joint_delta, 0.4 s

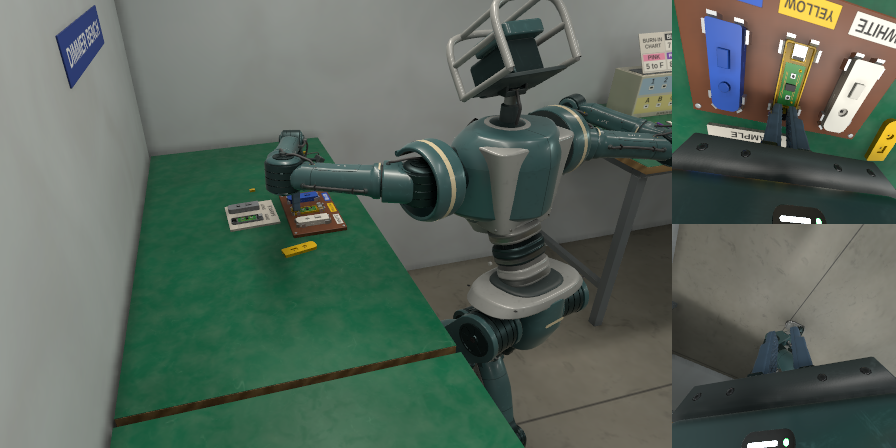R joints 99 127 -91 137 -89 99 69, 179 -458 885, 0 -1 -100, -86 -51 0, 19. L joints 91 51 -97 85 -89 84 -72, 519 307 836, 0 0 -100, -96 29 0, 8. Torso joints 301. Base. Camera -718 905 1560, 74 -44 -50, -52 -85 -2

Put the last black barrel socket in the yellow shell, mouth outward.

L495499499499497495500492 B500500500
